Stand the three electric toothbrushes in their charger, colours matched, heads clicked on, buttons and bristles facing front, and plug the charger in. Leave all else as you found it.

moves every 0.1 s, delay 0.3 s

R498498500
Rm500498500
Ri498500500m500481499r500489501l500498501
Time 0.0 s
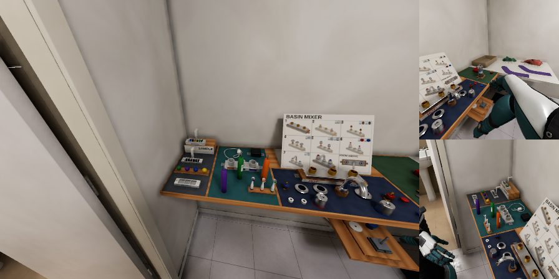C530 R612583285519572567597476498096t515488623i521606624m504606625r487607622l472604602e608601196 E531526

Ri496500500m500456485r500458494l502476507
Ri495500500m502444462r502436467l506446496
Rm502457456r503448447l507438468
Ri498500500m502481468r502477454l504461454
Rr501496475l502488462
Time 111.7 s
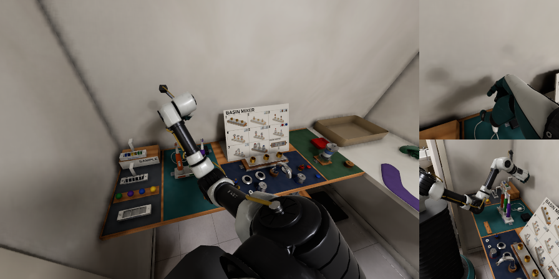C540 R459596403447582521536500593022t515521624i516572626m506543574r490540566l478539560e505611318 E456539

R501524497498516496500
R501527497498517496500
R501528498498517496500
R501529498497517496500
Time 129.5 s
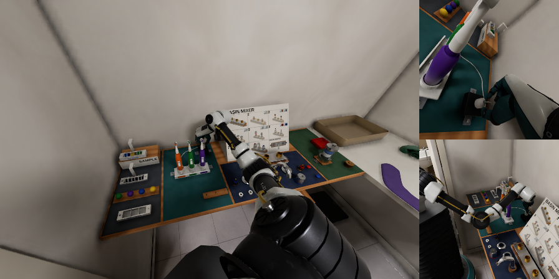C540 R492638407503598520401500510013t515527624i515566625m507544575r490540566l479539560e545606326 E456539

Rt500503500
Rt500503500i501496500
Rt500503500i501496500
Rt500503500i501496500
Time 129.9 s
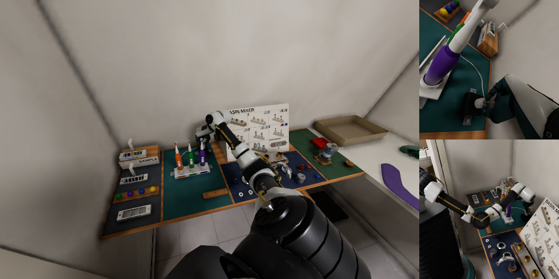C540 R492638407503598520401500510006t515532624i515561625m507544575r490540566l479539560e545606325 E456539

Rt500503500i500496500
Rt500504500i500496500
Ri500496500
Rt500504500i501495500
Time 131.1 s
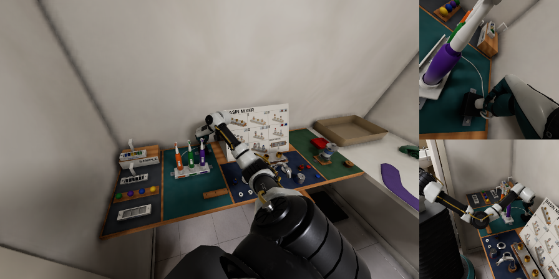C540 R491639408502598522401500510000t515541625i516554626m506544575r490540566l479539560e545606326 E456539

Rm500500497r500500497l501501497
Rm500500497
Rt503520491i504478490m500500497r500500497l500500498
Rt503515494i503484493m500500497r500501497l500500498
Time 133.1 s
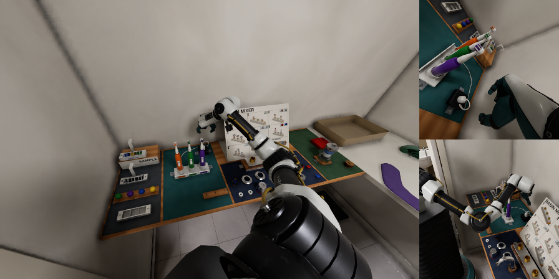C540 R496615404495591541401501487032t515514624i515579626m507544575r490540566l479539559e562594327 E456539

hold
hold
hold
hold
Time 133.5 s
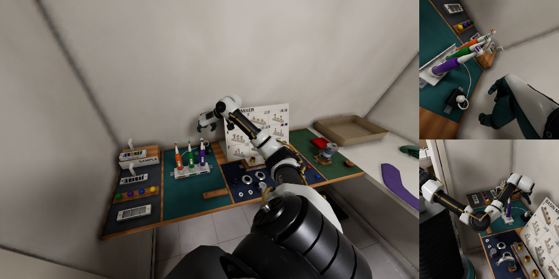C540 R496614404494591541401500485032t515514624i515579626m507544575r490540566l479539559e564592327 E456539

hold
hold
hold
hold
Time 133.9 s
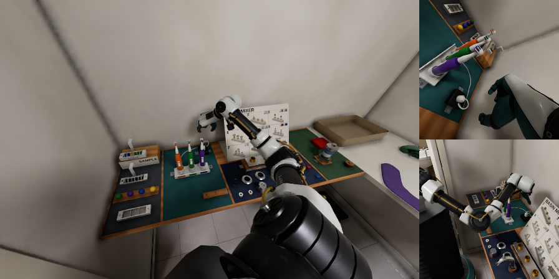C540 R496614404494591541401500485032t515514624i515579626m507544575r490540566l479539559e564592327 E456539

hold
hold
hold
hold
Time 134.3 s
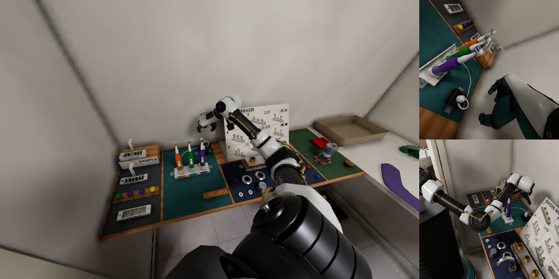C540 R496614404494591541401500485032t515514624i515579626m507544575r490540566l479539559e564592327 E456539

done
